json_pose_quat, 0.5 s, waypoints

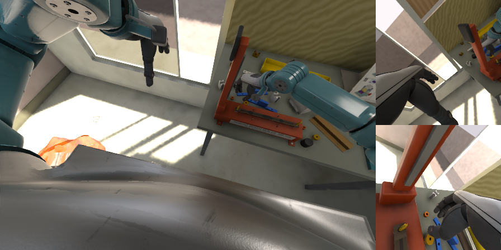R 552 -124 864, 0 0 -100, 83 56 0, 32, tips 15 24 124, 24 72 125, 7 69 125. L 387 158 1107, 0 0 -100, -100 0 0, 96, tips 15 12 123, 21 -106 124, 4 -106 125. Base. Camera 121 14 1361, 42 10 -90, 24 -97 0
{"right": {"position": [0.552, -0.124, 0.864], "rotation": [0.002, 0.469, 0.883, 0.000], "gripper": 0.032, "thumb": [0.015, 0.024, 0.124], "index": [0.024, 0.072, 0.125], "middle": [0.007, 0.069, 0.125]}, "left": {"position": [0.387, 0.158, 1.107], "rotation": [0.000, 0.707, -0.707, 0.000], "gripper": 0.096, "thumb": [0.015, 0.012, 0.123], "index": [0.021, -0.106, 0.124], "middle": [0.004, -0.106, 0.125]}, "base": [0.000, 0.000, 0.000]}

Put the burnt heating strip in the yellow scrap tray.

{"right": {"position": [0.493, -0.203, 0.891], "rotation": [0.002, 0.649, 0.761, 0.001], "gripper": 0.028, "thumb": [0.015, 0.025, 0.124], "index": [0.025, 0.071, 0.125]}}
